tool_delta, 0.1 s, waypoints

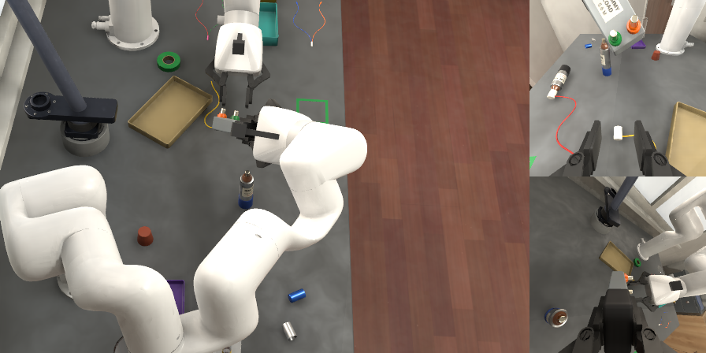R 42 1209 984, -58 56 59, 13 -65 75, 27. L 11 1329 1176, -4 50 -87, -100 0 4, 43. Camera 2207, 4 81 59, 100 -6 0

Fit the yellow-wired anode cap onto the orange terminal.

R500499499500500500473 L469500538
